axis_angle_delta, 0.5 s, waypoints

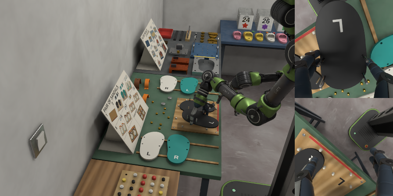R 279 -221 75, 0 0 -100, -77 64 0, 126, tips 0 -73 145, 12 71 147, -12 72 147. L 442 -60 94, 0 1 -100, 55 83 1, 109, tips 0 62 146, 12 -64 147, -12 -64 147. Base. Camera 449 1327 1139, 17 -81 -56, -98 -20 0

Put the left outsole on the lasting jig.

right position: 0.0 0.0 -0.1; thumb: 0.0 -0.1 0.0; index: 0.0 0.0 0.0; middle: 0.0 0.0 0.0
left position: 1.1 -3.3 -1.8; rotation: -0.05 0.00 1.00 12.8; gripper: 9.4; thumb: 0.0 -2.6 0.2; index: 0.0 2.2 0.2; middle: 0.0 2.2 0.2
base: 0.0 0.0 0.0
